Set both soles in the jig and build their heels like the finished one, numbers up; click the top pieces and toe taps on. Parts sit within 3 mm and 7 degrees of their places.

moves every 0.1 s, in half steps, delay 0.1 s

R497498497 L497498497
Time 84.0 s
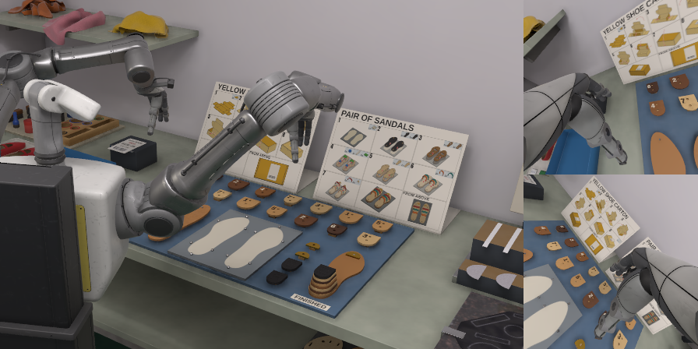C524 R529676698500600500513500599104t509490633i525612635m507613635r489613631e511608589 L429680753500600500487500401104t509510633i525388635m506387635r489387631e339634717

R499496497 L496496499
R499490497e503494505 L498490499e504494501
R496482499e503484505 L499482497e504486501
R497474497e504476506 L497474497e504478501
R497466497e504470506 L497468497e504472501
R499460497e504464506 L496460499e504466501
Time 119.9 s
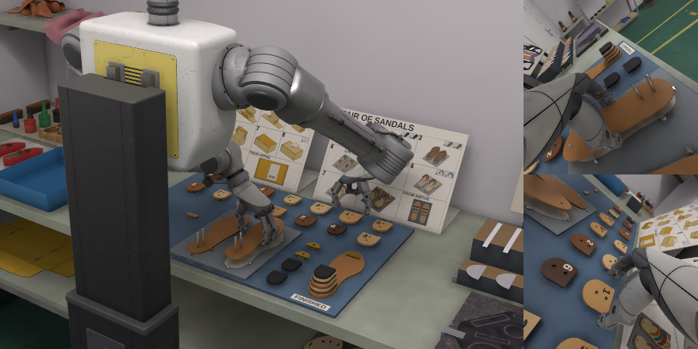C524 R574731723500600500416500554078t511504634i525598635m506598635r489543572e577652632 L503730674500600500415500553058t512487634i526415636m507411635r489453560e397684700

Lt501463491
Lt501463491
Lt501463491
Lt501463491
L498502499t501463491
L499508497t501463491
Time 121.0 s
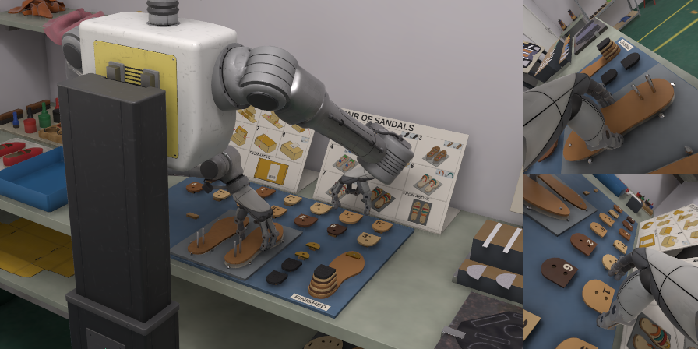C524 R574731723500600500416500554078t511504634i525598635m506598635r489543572e577652632 L502734674500600500415500552058t512487634i526415635m507411635r489453560e396684699

Lt500463491
Lt500463491
Lt500463491
Lt500463491
Lt500463491
Lt500463491
R498504499t500503500i500496500m500496500 L498500499t500481498i499510499m500510499
R500516500t501504500i500494500m500495500 Lt500499500i500501500m500501500
R500522500t501504500m500495500 L498500499t500501500i500499500m500499500
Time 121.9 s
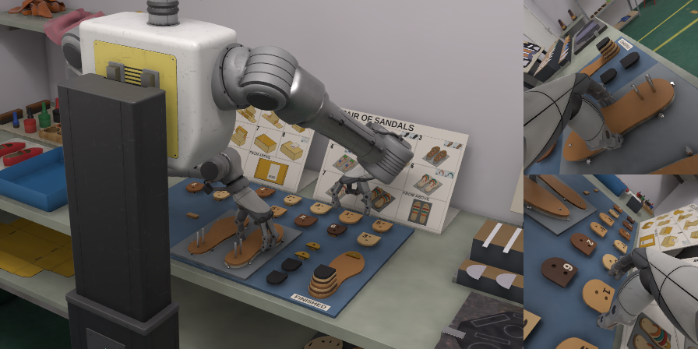C524 R574732723500600500416500554077t511504634i525597635m506597635r489543572e576653632 L503735674500600500415500552058t512487634i526415635m507411635r489453560e396684699

R498520499t501504500i500494500m500495500
R497514497t501504500i500495500m500495500 Lt500499500i500499500m500499500
R499506497t501504500i500495500m500495500 Lt500499500i500499500m500498500
Rt501504500i500495500m500495500 L497488503t499503500i500494500m500494500e502500501
Rt501504500i500495500m500495500 L496472511t499507500i500492500m499489500r500502505
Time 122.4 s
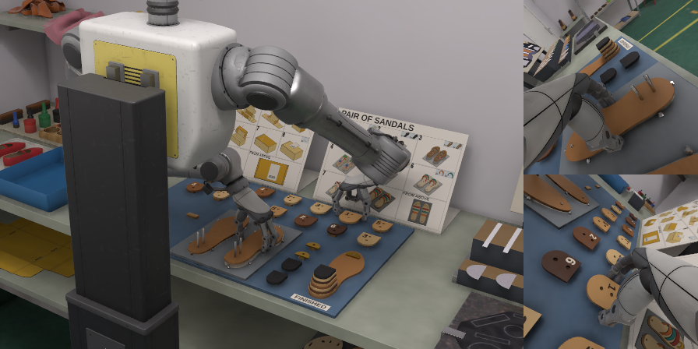C524 R574737723500600500416500553062t512510634i525588635m506589635r489543572e574654635 L503735674500600500415500552062t512490634i526413636m507410635r489453560e396684699

Rt501505500i500495500m500495500 L495464534t499508500i500490500m499489500
Rt500499500i500501500m500495500 L495468568t499505500m500495500r500501506
Rt500504500i500499500m500499500r500500499 L493478592t500501500r500501506
Rt501513499i500495500m500496499r500500497 L492490603m500503500r500501505
Rt502523497i499490499m500492498 L492496604m500503500r500502504
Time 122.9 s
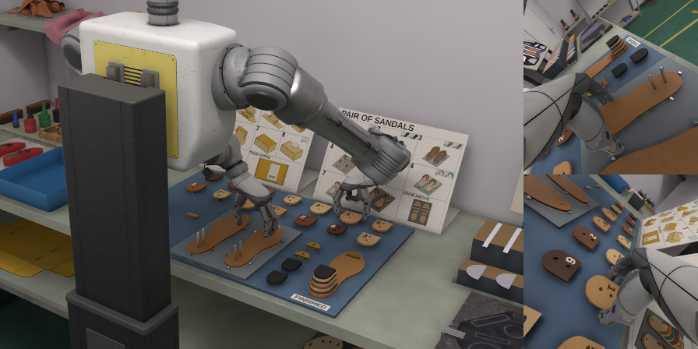C524 R574737723500600500416500554057t512511634i526585635m506584636r489543572e574654635 L502728688500600500415500552080t511497634i526402636m507399635r489455567e395679708

Rt501523496i499489498m500490497r500500497 L492496604r500501502
Rt502523497i499487498m500488497r500500497 L490498602
Rt501523497m500487497r500500497 L492498603
R494488494t501523496m500488497r500500497 L492498603502502501500
R487470489t502523496r500501497 L492498603e516468537
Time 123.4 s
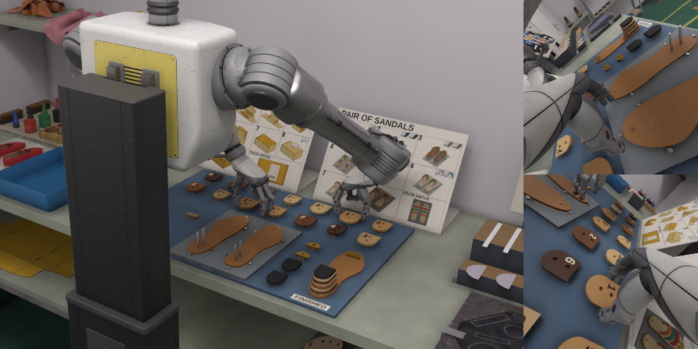C524 R574737723500600500416500554053t513514634i526584635m507584635r489543567e574654635 L500728717500600500415500552078t511497634i526402636m507401635r489457571e393667723

R470460476t502524496r500501497 L493502594
R441458454t502524496r500501497 L493506575
R422466437t502524496r500501497 L495508555
R415476431t502524496 L496514532
R413484430t502524496r500501498 L497512516
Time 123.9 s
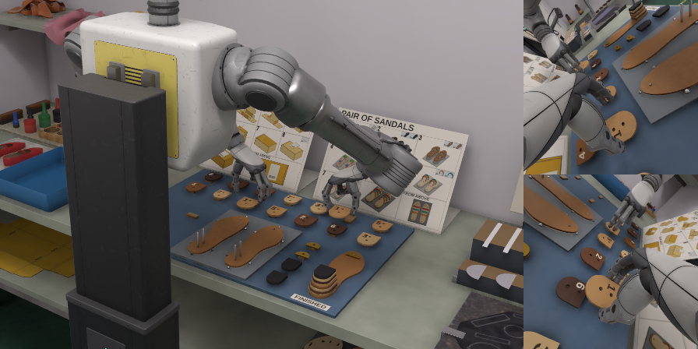C524 R563728714501600500416501554053t513514634i526583635m507584635r489545562e580655619 L498729740500600500415500553078t511497634i526402636m507401635r489457571e397661730

R411488429t502524496r500502499 L498506506
R413488432t502524496
R413488432t502524496
R413488432499498502500t502524496
R415488433t502524496
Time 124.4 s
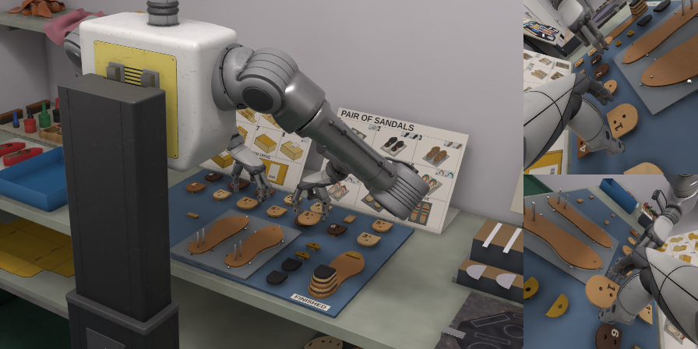C524 R539724695501600500416501554053t513514634i526583635m507584635r489547560e580660600 L498731742500600500415500553078t511497634i526402636m507401635r489457571e398661730

R413488432t502524496
R413488432t502524496
R413488432t502524496
R413488432t502524496
R416488435t502524496
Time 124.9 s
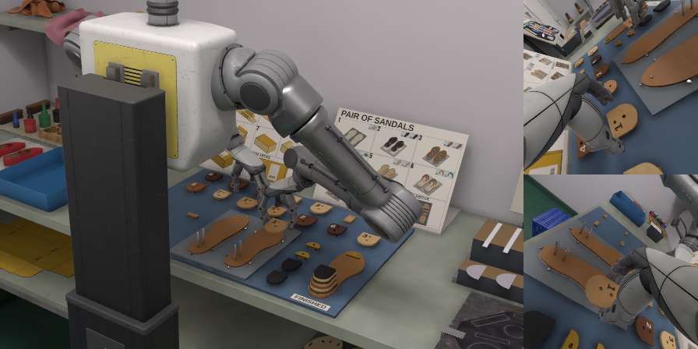C524 R516721677500600500415500553053t513514634i526583635m507584635r489547560e573667586 L498731742500600500415500553078t511497634i526402636m507401635r489457571e398661730

R421490439t502524496
R431494446t502524496
R445498455t502524496
R459502466t502524496
R471506478t502524496
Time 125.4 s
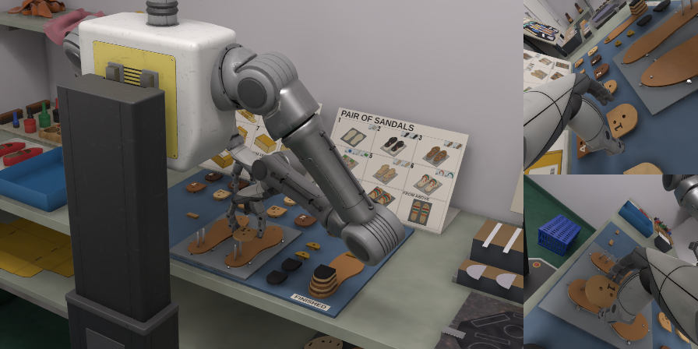C524 R497719661500600500415500553053t513514634i526583635m507584635r489547560e563674575 L498731742500600500415500553078t511497634i526402636m507401635r489457571e398661730

R485508489t502524496
R494504494t502524496
Rt502524496
Rt502524496
Rt502524496
Rt503524496
Rt503524496
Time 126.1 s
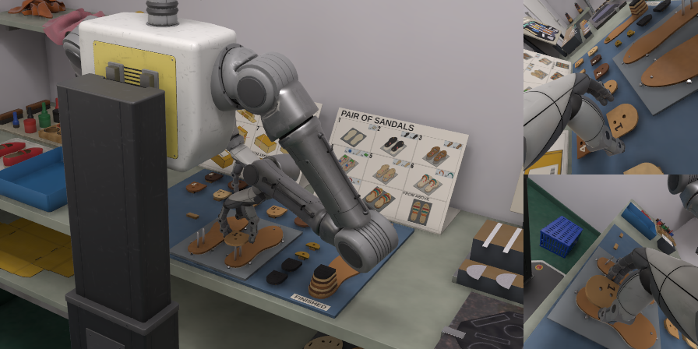C524 R492720658500600500415500553053t513514634i526583635m507584635r489547560e560676573 L498731742500600500415500553078t511497634i526402636m507401635r489457571e398661730

R498502499t503524496
Rt503524496
Rt503524496
Rt503524496
Rt503524496
Rt503524496
R499504502499502502500t503524496
R499512504t503524496
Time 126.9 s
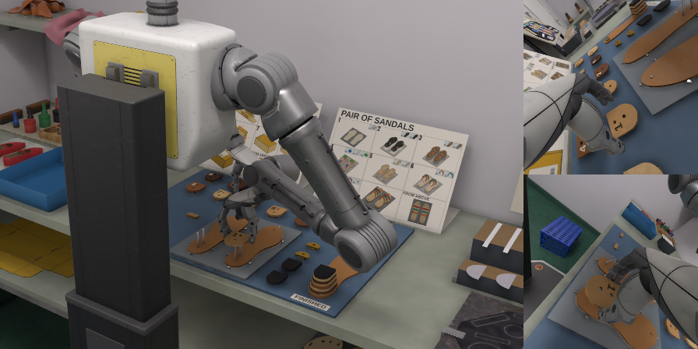C524 R492721658500600500415500553053t513514634i526583635m507584635r489547560e560676573 L498731742500600500415500553078t511497634i526402636m507401635r489457571e398661730

R499512502499502502500t503524496
R498510499t503524496
R499510497t503524496
R499510497t503524496
hold
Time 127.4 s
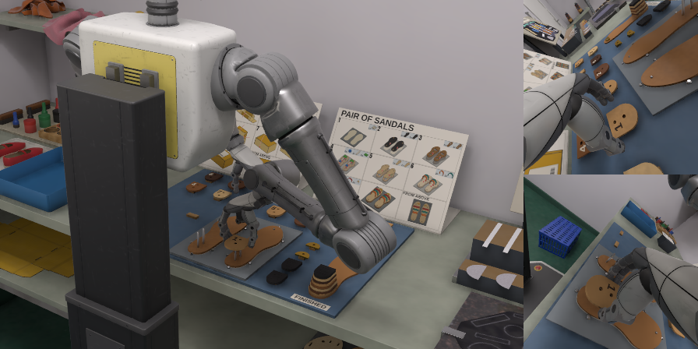C524 R492724659499600499416499554053t513514634i526583635m507584635r489547560e559676573 L498731742500600500415500553078t511497634i526402636m507401635r489457571e398661730

hold
hold
R498502499e494504500
R500508500
R498522499
R499534497
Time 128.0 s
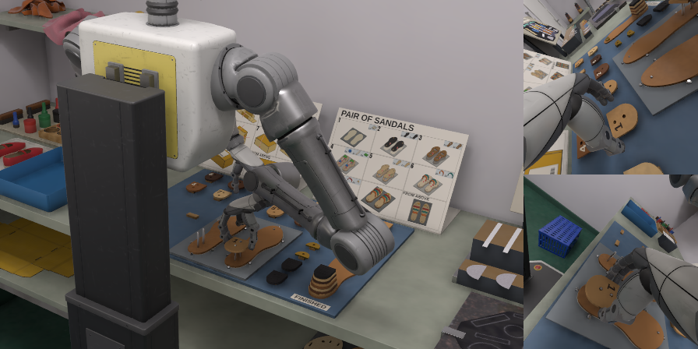C524 R493726659499600499416499554053t513514634i526583635m507584635r489547560e558677572 L498731742500600500415500553078t511497634i526402636m507401635r489457571e398661730

R499534497
R499528497
R501516498
hold
hold
